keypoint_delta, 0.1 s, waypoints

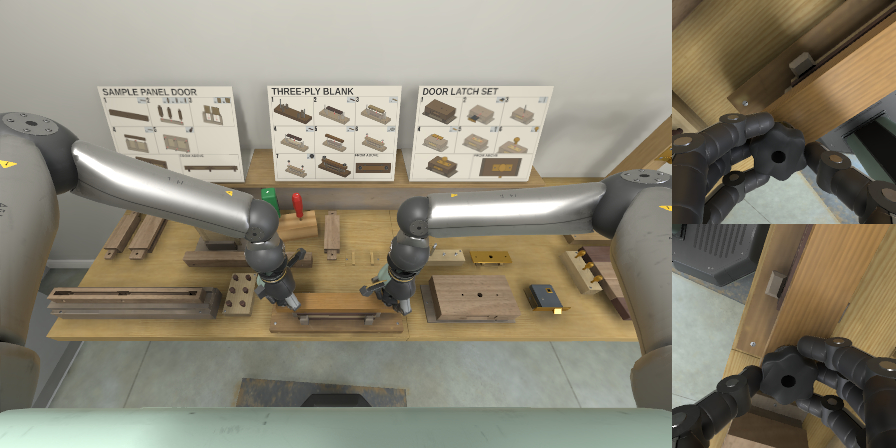R 145 676 278, 1 100 0, -44 1 90, 36, tips 0 -24 144, 23 19 145, 0 29 147, -23 15 143. L -138 674 278, -1 100 1, 74 1 -67, 36, tips 0 24 144, 23 -17 144, 0 -30 147, -23 -17 144. Base. Head 0 52. Camera 1628, 0 79 61, 100 0 0

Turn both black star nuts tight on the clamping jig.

R499500499494500515507500488t500521492i500495498m500481495r500496498 L499500502499499519507500480t500480492i500511496m500524493r500505498 B500501500 E501500
